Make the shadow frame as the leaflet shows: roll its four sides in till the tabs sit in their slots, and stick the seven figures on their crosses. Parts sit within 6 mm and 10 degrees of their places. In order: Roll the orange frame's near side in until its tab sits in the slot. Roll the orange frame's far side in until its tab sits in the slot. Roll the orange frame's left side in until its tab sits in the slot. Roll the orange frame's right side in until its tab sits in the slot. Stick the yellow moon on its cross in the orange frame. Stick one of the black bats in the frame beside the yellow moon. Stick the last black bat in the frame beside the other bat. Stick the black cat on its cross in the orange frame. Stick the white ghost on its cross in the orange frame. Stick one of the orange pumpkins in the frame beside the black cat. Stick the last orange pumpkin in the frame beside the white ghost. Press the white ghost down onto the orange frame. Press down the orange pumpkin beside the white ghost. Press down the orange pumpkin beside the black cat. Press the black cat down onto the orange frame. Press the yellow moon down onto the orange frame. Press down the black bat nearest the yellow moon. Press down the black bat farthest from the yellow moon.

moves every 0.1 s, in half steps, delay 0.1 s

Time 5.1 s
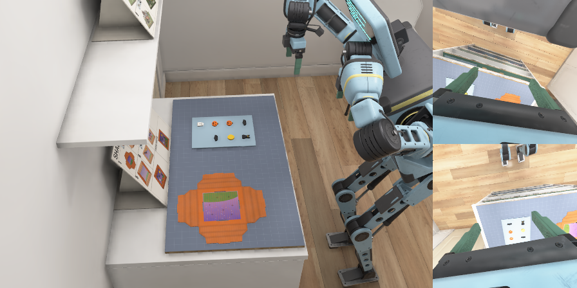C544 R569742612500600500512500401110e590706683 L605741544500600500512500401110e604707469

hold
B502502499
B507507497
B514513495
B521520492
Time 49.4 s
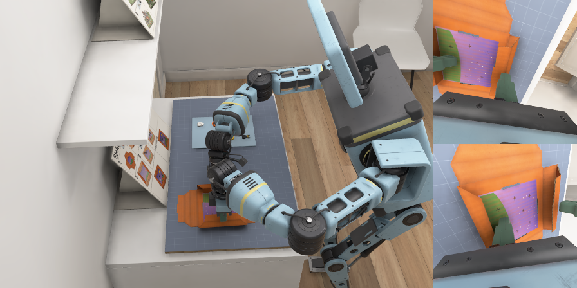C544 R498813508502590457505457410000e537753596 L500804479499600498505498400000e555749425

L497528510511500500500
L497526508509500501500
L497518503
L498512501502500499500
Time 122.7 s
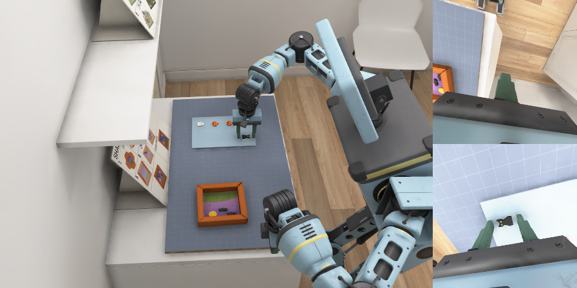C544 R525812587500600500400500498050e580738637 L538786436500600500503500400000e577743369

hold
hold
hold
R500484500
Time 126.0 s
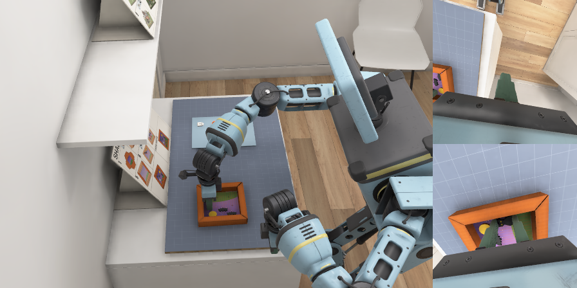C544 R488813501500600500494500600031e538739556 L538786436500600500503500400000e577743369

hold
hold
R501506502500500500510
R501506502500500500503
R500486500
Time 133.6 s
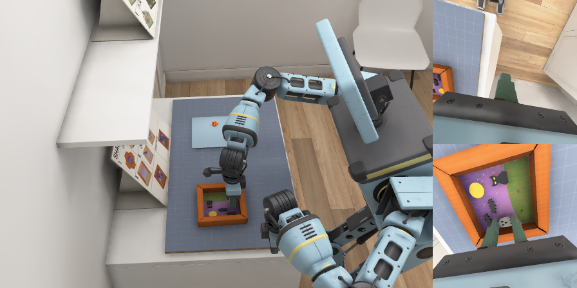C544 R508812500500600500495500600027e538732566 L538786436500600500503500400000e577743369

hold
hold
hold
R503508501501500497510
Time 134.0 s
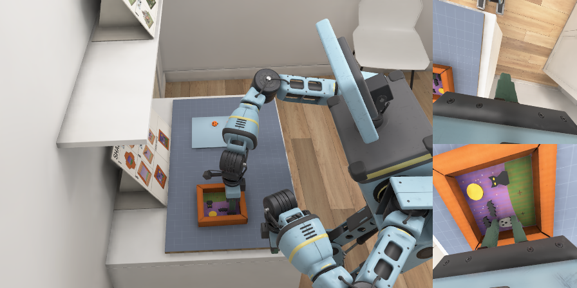C544 R508812500499600500495500600027e538732566 L538786436500600500503500400000e577743369

R503508501501500497504
R500496500500500500500
R500466500
R498436505
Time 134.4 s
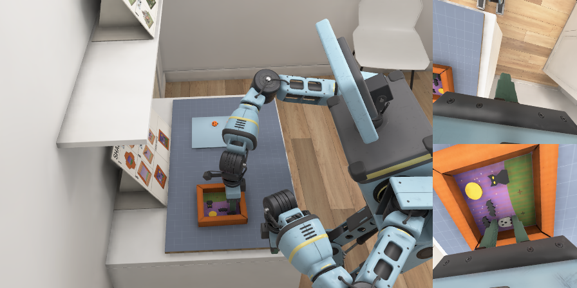C544 R508811500500600500495500600031e538731566 L538787436500600500503500400000e577743369

R494444537
R489474574500502500500
R483488606
R480488627
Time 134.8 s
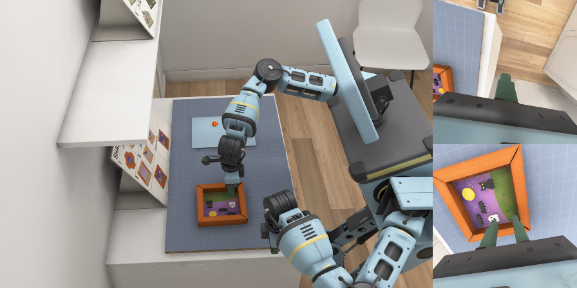C544 R506803514500600500496500600031e541727579 L538786436500600500503500400000e577743369

R482488635e531486602
R482490635
R481490633500502500500
R480496636
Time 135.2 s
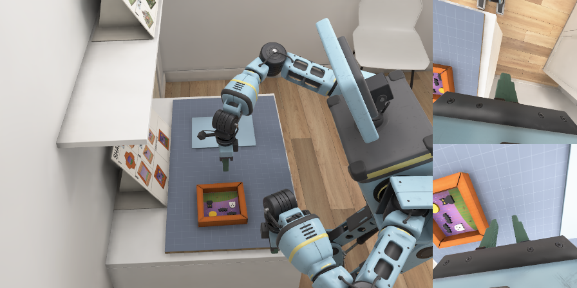C544 R502800543500600499496501600031e549725601 L538786436500600500503500400000e577743369

R480496636
R480498636
R481500633502502499500e541512559
R482502635e540508551
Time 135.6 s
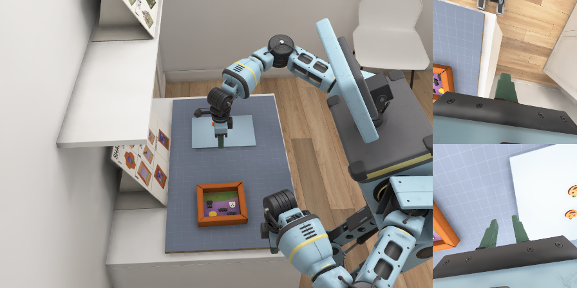C544 R498800572500600499497501600031e558728617 L538786436500600500503500400000e577743369

R481504633
R480506631
R484508614
R486504592
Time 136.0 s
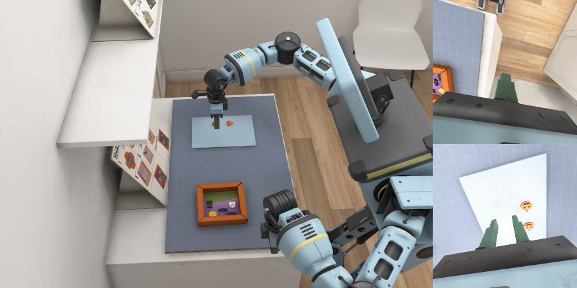C544 R495801600500600499497501600031e566732625 L538786436500600500503500400000e577743369

R491504558
R494502528
R497500510
hold
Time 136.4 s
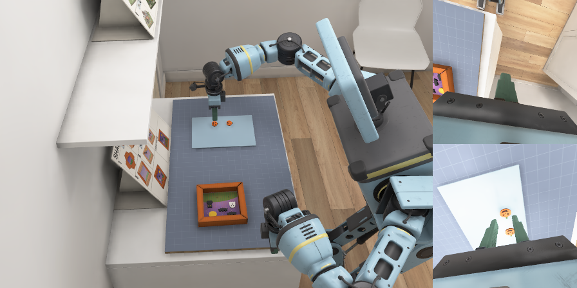C544 R494802608500600500497500600031e567733626 L538786436500600500503500400000e577743369

hold
R499516503500500500517
R495532504
R497538503500498500500
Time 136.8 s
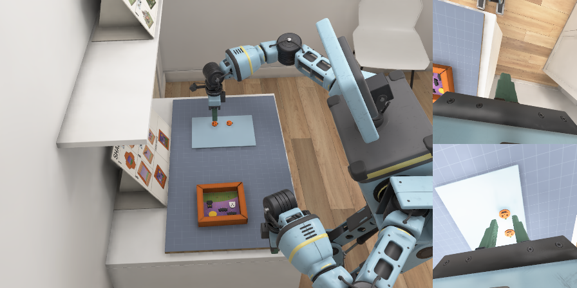C544 R493805609500600500497500600046e566735626 L538786436500600500503500400000e577743369

R498534501e494504496
R500528500e497504497
R499520498
R499512498
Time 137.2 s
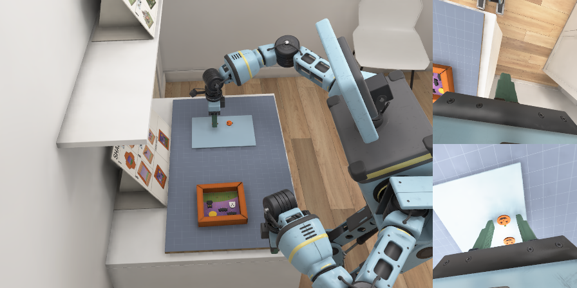C544 R493811609500600500496500600048e565736626 L538786436500600500503500400000e577743369

R500504500
hold
hold
R500500500500500500477
hold
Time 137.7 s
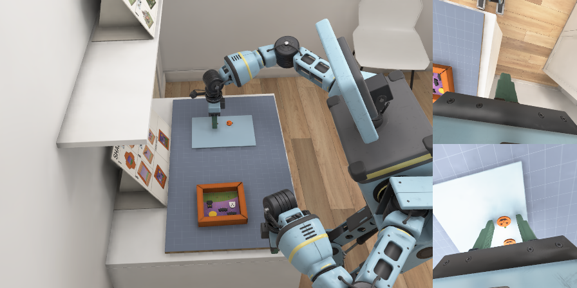C544 R493812609500600500496500600047e565737626 L538786436500600500503500400000e577743369

hold
hold
R500496500
R500470500
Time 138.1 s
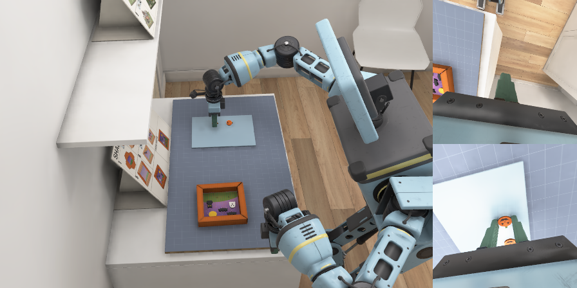C544 R493812609500600500496500600029e565736626 L538786436500600500503500400000e577743369

R500448494500504500500
R501456465500516500500
R503478432500530500500
R501488402500542500500
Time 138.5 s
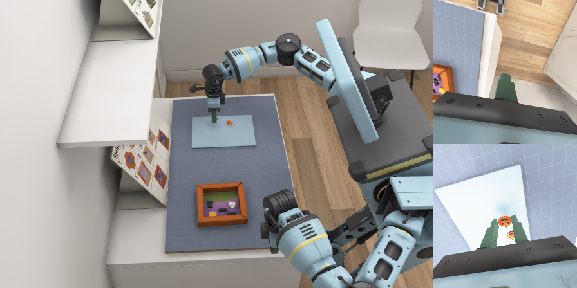C544 R493804604500600500505500600029e565733625 L538786436500600500503500400000e577743369

R501488385500550500500e466476460
R503488376500554500500e463474452
R503490376500556500500e460474443
R503494376498558501500
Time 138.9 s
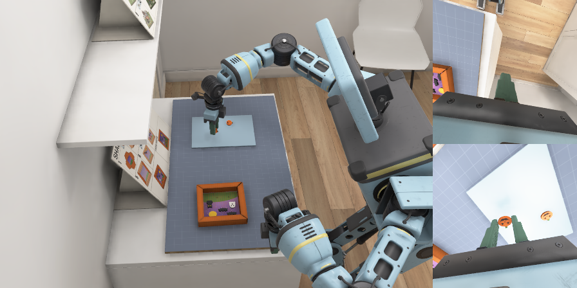C544 R493801579500600500540500591029e557728615 L538787436500600500503500400000e577743369

R501494376498558501500
R503500376497556499500
R503500376499556498500
R503502374500556500500e465488413
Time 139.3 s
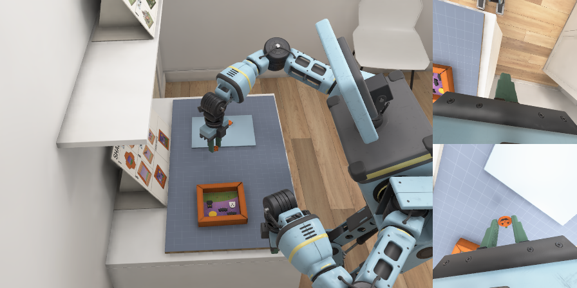C544 R494800553500600500574500567029e548725599 L538786436500600500503500400000e577743370

R501502374500556500500e467488403
R501506376498556501500
R503506380498556501500
R503508395498548501500
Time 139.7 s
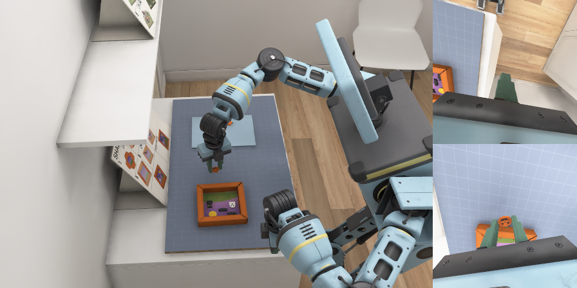C544 R494801526500600500595500531029e541724578 L538786436500600500503500400000e577743369

R502506415500538500500
R502506447500524500500
R502502473498512501500
R499500492498506501500
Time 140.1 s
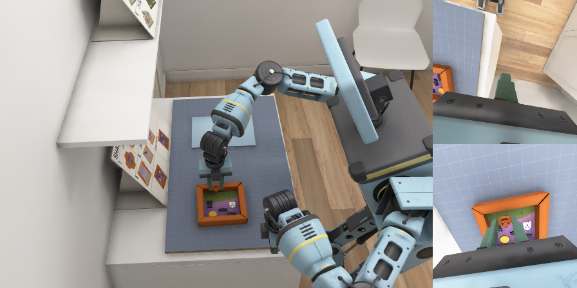C544 R494802510500600500600500507029e540725567 L538786435500600500503500400000e577743369

R499500498
hold
hold
R501534502
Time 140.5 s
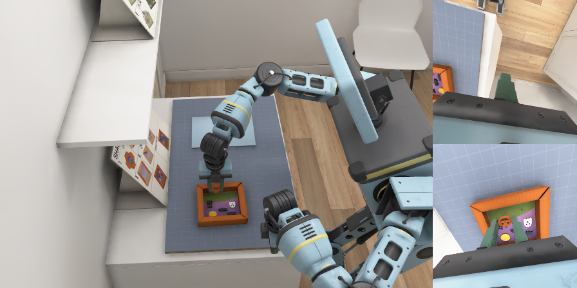C544 R494802509500600500600500506029e540725567 L538786436500600500503500400000e577743369

R501564502
R501558502
R498530501
hold
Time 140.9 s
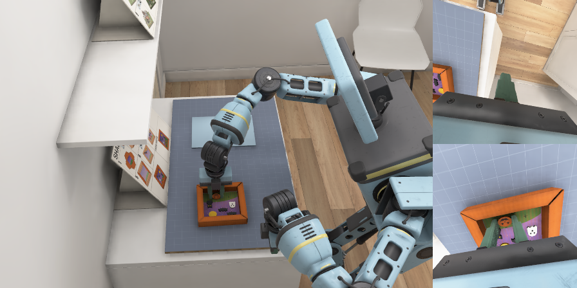C544 R494812510500600500600500506029e538731566 L538786436500600500503500400000e577743369

hold
hold
R502504499500500500510
R502504499500500500504
R500498500
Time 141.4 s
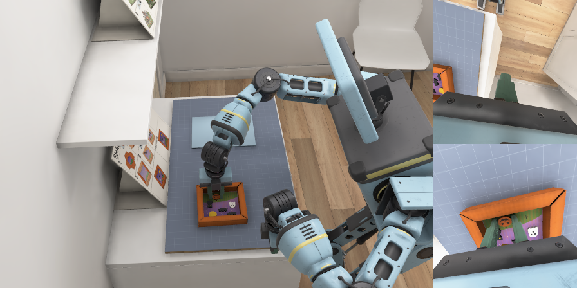C544 R494813510500600500600500505037e538731566 L538786436500600500503500400000e577743369

R500466500
R500438506500498500500
R505446533500484500500
R508474568502470499500
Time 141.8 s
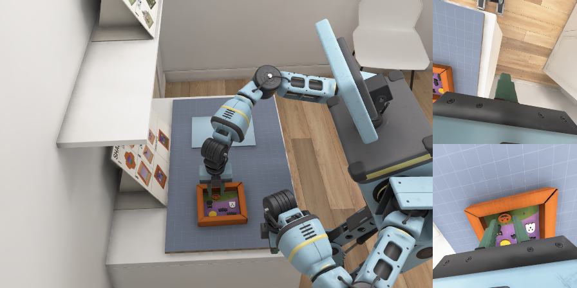C544 R494805511500600500600500508033e540726570 L538786436500600500503500400000e577743369

R512488599502458499500
R515488617500450500500e526478602
R516488625500446500500e536482609
R516488625500446500500e540498609
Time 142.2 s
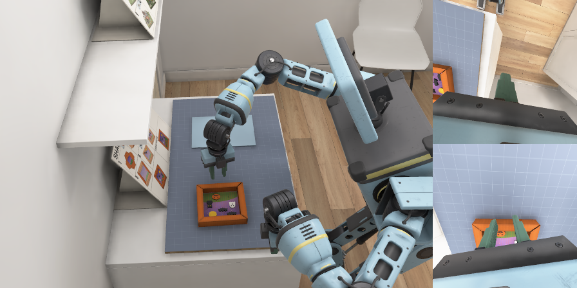C544 R497802532500600500592500539033e545722591 L538786436500600500503500400000e577743369

R516492625502446499500e543506601
R517494627502444499500e550508596
R516496625500444500500e554512590
R516500625502444499500e558516584
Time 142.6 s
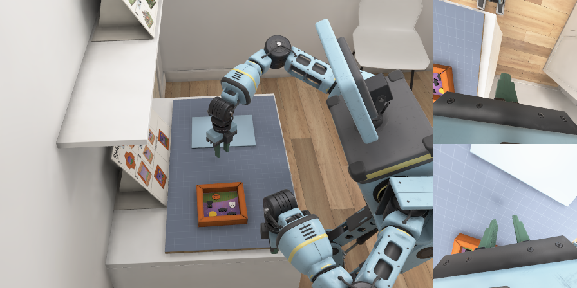C544 R501800559500600500569500573033e556724613 L538786436500600500503500400000e577743369

R516500625502444499500e559518575
R516502625502446499500e564520571
R516504625500446500500e562522563
R517506621500446500500e561522555
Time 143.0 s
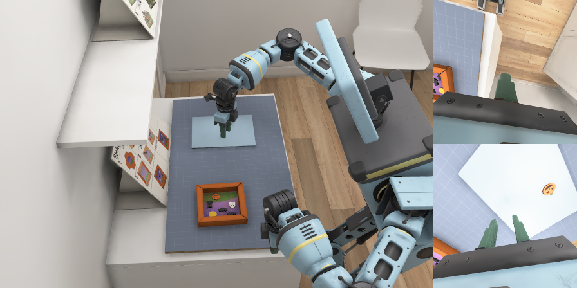C544 R505800586500600500534500594033e570728628 L538786436500600500503500400000e577743369

R515506606502452499500
R511506586502462499500
R507504553502474499500
R502502527500486500500
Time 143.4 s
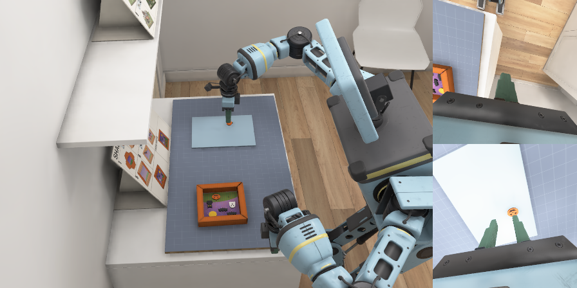C544 R509801607500600500503500600033e579732635 L538786436500600500503500400000e577743369

R500500511
hold
hold
hold
R501530497502498499515
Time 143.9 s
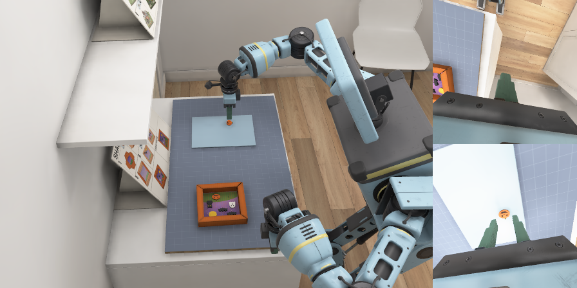C544 R509802609500600500499500600033e579733635 L538786436500600500503500400000e577743369

R501558497e492528501
R499554498500498500500
R498530501
R500512500
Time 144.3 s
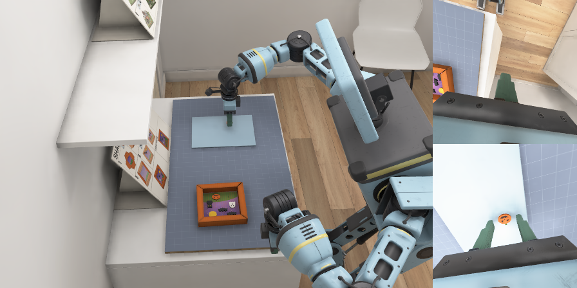C544 R509811609500600500498500600048e578737635 L538786436500600500503500400000e577743369

hold
hold
hold
R500500500500500500477
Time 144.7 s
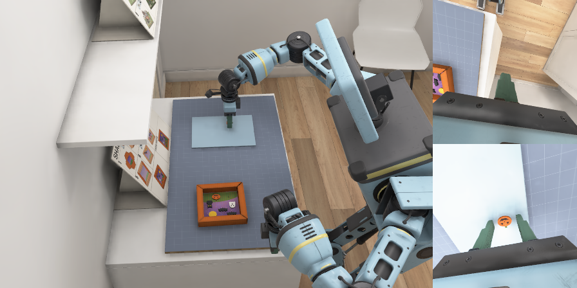C544 R509812609500600500498500600048e578737635 L538786436500600500503500400000e577743369

hold
hold
hold
R500484500
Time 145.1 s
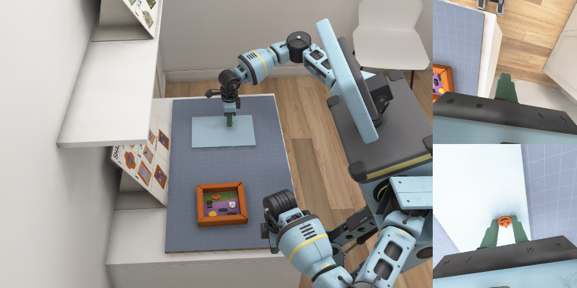C544 R509812609500600500498500600029e578737635 L538786436500600500503500400000e577743369

R500456500
R499448481500508500500
R499466451500522500500
R498484416500536500500e469480476
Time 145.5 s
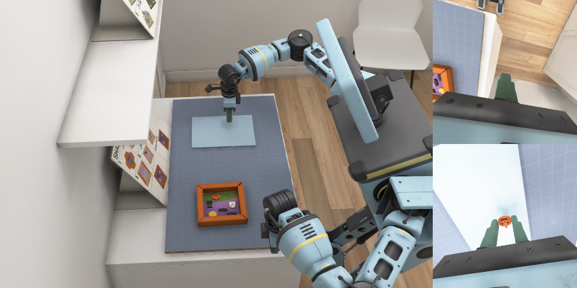C544 R509803604500600500505500600029e578735635 L538786436500600500503500400000e577743369

R497490393500548500500e453476463
R498490378500554500500e447472455
R499490375498554501500
R499494375498556501500
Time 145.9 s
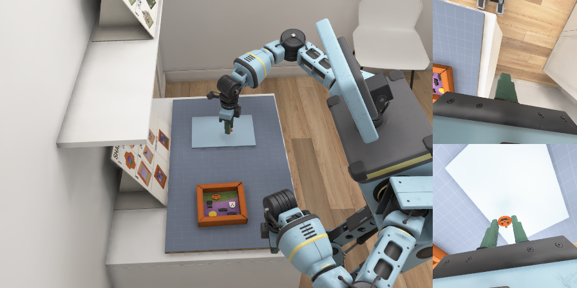C544 R508801580500600501541500591029e567729625 L538786436500600500503500400000e577743369

R497494376497556499500
R497496376499556498500e441478425
R497498376500556500500e445476419
R498500378500556500500
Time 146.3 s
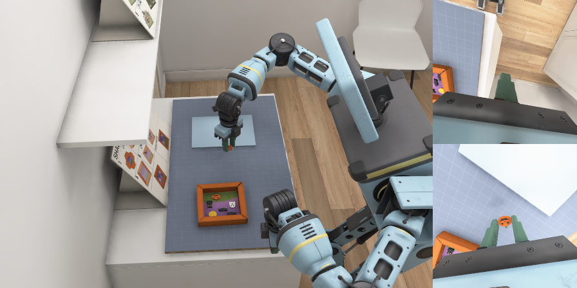C544 R507800553500600501574499567029e554725610 L538786436500600500503500400000e577743370

R497502376498556501500
R499506375498556501500
R499508375498556501500
R499506386498552501500
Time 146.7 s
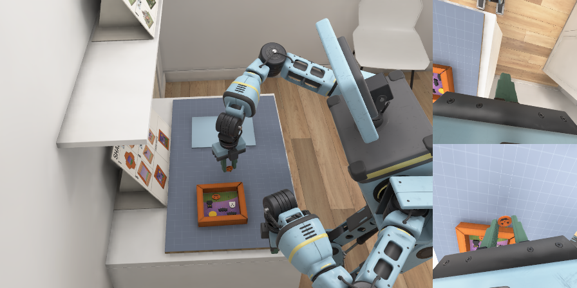C544 R506801526500600500595500531029e544724589 L538786436500600500503500400000e577743370

R498506406500544500500e480498413
R498506432500532500500e487498432
R499502461500518500500
R500500483498508501500
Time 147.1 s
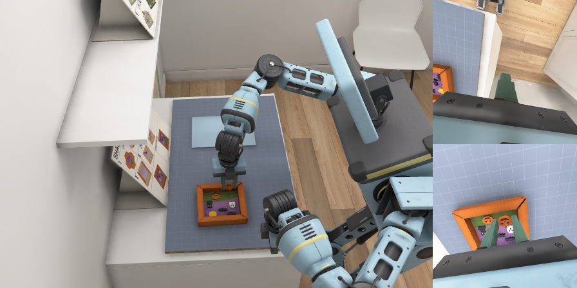C544 R506802511501600501600499507029e541724574 L538786435500600500503500400000e577743369

hold
hold
hold
R499512498
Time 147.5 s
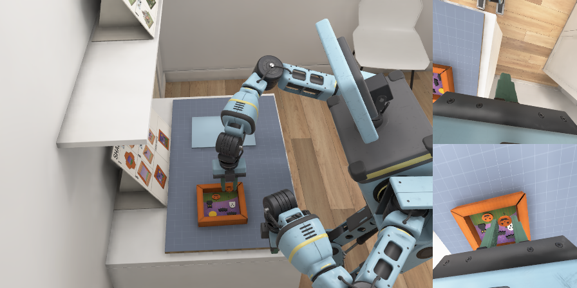C544 R506802510500600500600500506029e541724574 L538786436500600500503500400000e577743369

R498526496
R499540498
R497546499
R500540500
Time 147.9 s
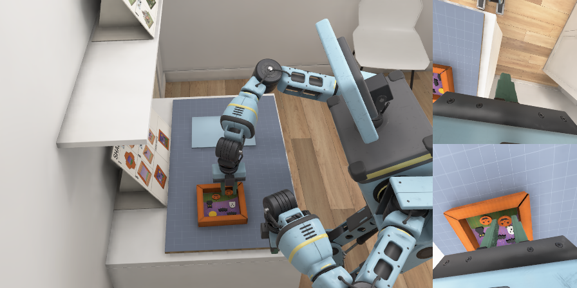C544 R505810510500600500600500506029e539728573 L538786436500600500503500400000e577743369

R500526500
R500512500
hold
hold
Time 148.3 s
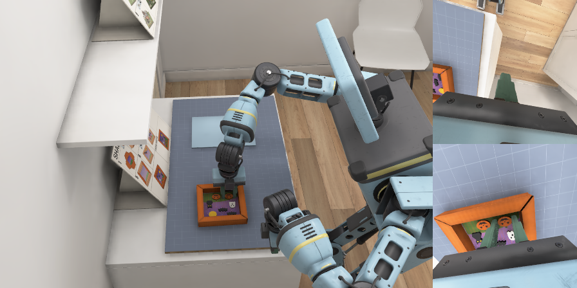C544 R505813510500600500600500506029e539730572 L538786436500600500503500400000e577743369

R500506500500502500510
R500506500500502500504
R500498500
R500466500
R499438498501496502500
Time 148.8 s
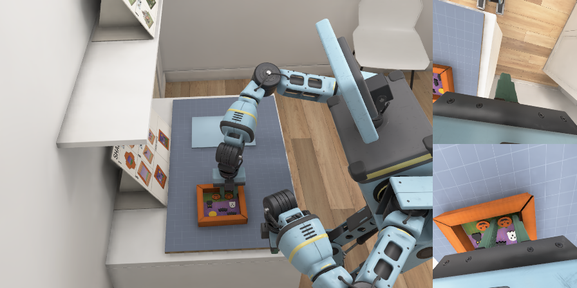C544 R506812510501600500600499505033e539729573 L538786436500600500503500400000e577743369

R502448495501474502500
R506478489500448500500
R507494486501426497500
R507496484502412499500
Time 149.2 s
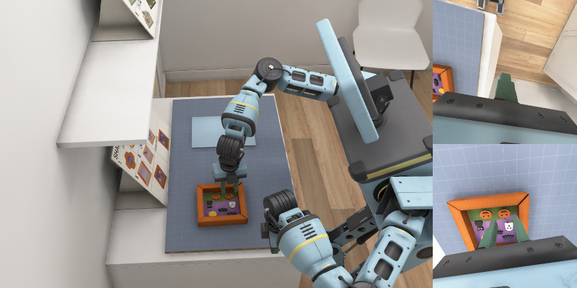C544 R506804508500600500595500531033e540727573 L538786436500600500503500400000e577743369

R508496482500406500500
R510496481500404500500e497504493
R510498481500404500500
R508496482500406500500
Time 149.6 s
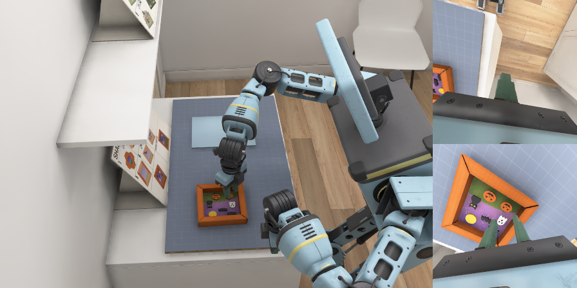C544 R508803504500600500553500585033e539729571 L538786436500600500503500400000e577743369

R507500484500418500500
R506500489500434500500
R506500493500458500500
R502500495500478500500
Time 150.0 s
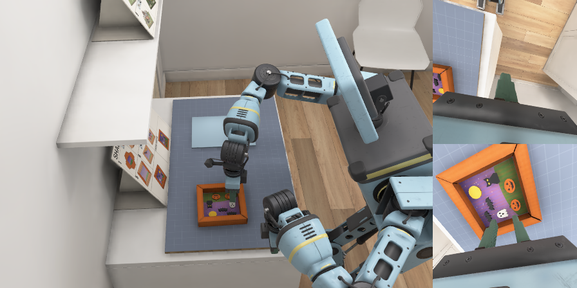C544 R509802501500600500500500600033e539731570 L538786436500600500503500400000e577743369

R501500497500492500500
R500500500500498500500
hold
hold
